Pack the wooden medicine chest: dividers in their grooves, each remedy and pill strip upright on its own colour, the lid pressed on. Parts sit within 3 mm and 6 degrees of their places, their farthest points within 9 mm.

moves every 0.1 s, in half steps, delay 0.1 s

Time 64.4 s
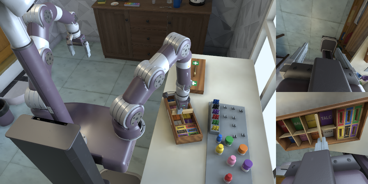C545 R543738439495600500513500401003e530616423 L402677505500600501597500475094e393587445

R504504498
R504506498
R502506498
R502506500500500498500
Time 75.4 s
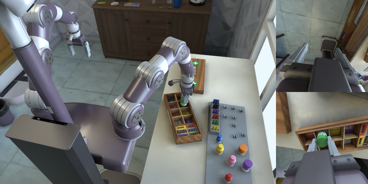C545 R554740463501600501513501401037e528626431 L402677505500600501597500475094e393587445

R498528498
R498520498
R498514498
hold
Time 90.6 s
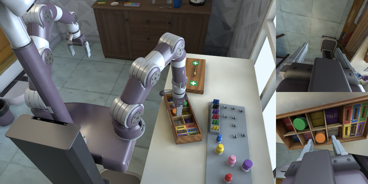C545 R542735442501600501514501401063e524612422 L402677505500600501597500475094e393587445

R541460421
R547474411
R549484407500502500500
R551492407
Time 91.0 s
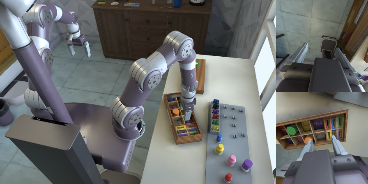C545 R552728423501600502513502401063e531606408 L402677505500600501597500475094e393587445

R551496407
R549498407498500500500
R549500407
R549500407498502500500
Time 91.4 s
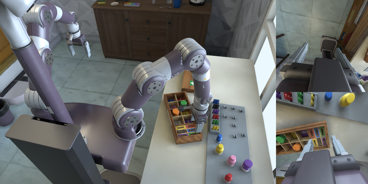C545 R563728403500600501513501401063e538606394 L402677505500600501597500475094e393587446

R551498407
R549500405
R549500405
R551500405
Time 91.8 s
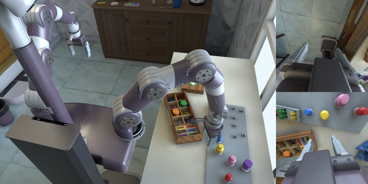C545 R575728383500600501512501401063e543609379 L402677505500600501597500475094e393587446

R551498407
R551498405
R549500405498502500500
R549502405
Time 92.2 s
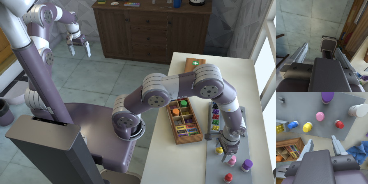C545 R586728363499600501511501401063e547614366 L402677505500600501597500475094e394587446

R549502407
R549504407
R549508407
R545514415
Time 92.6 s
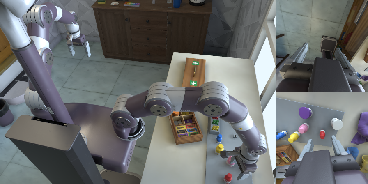C545 R597729343499600501511501401063e550623355 L402677505500600501597500475094e393587446

R539520426
R525526452
R512528474
R504520490
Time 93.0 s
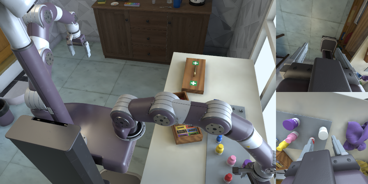C545 R603734331499600500511500401063e552634349 L402677505500600501597500475094e393587446

R498510498500502498500
R498502500
hold
hold
R498516498
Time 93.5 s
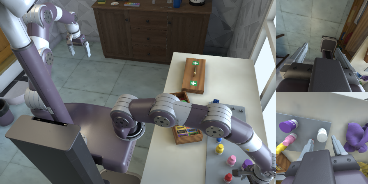C545 R603736331500600500510500401063e552635348 L402677505500600501597500475094e393587446

R496532496
R496534498
R498528500
R498522500
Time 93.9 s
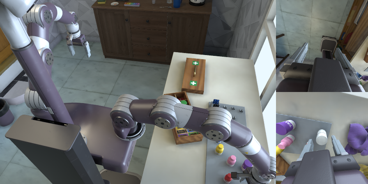C545 R603742331500600501510501401063e553641348 L402677505500600501597500475094e393587446

R496518500
R498508498
hold
hold
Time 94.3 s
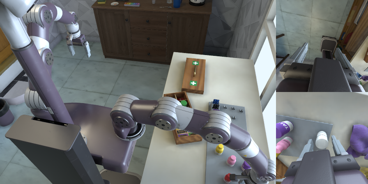C545 R603746331500600500510500401063e553643348 L402677505500600501597500475094e393587446

hold
R498498500500500500460
R498498500500500500460
R498498500500500500460
R498498500500500500490
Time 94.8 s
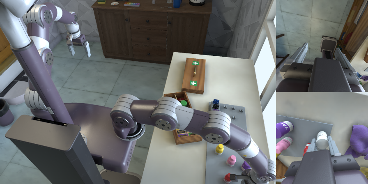C545 R603746331500600500510500401039e553643348 L402677505500600501597500475094e393587446

R498488500500500500490
R498468500500500500490
R492448508
R484432520
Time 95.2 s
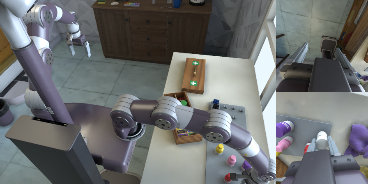C545 R603742331500600500510500401039e553637349 L402677505500600501597500475094e393587446

R473430540
R461438562500498500500
R451452579
R445468587
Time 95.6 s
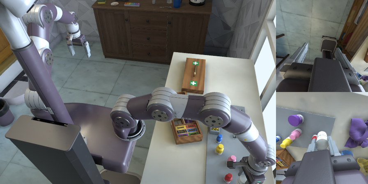C545 R597728342501600500511499401039e548619356 L402677505500600501597500475094e393587446

R443480589
R443488589
R443492589
R443494589
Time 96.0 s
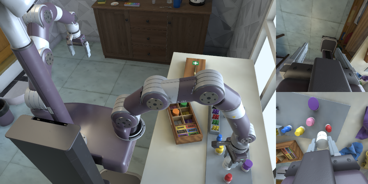C545 R585725361501600500511499401039e544610367 L402677505500600501597500475094e394587446

R441496589502498502500
R441498591
R443496591
R443496589502500500500
